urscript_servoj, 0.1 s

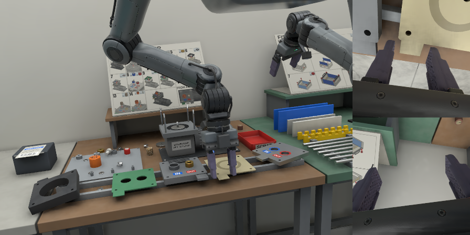R joints -19 2 4 137 -1 -81 -15, 416 -288 1135, 60 -8 -79, -17 96 -23, 94. L joints 54 19 -127 114 -56 -41 -1, 93 101 897, -17 0 -99, -4 -100 0, 48. Torso joints 643. Base. Camera -651 367 1268, 95 -18 -24, -21 -97 -9
servoj([-0.3325, 0.0374, 0.0780, 2.3990, -0.0261, -1.4190, -0.2670]) # right
rq_move(0) # right
servoj([0.9385, 0.3325, -2.2128, 1.9901, -0.9817, -0.7077, -0.0254]) # left
rq_move(126) # left
set_torso([0.643])
set_base([0.000, 0.000, 0.0000])

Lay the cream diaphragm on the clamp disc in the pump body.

servoj([-0.3326, 0.0373, 0.0782, 2.3985, -0.0261, -1.4181, -0.2670]) # right
servoj([0.9192, 0.3379, -2.2148, 1.9624, -0.9547, -0.7148, -0.0639]) # left
set_base([0.000, 0.000, -0.0002])
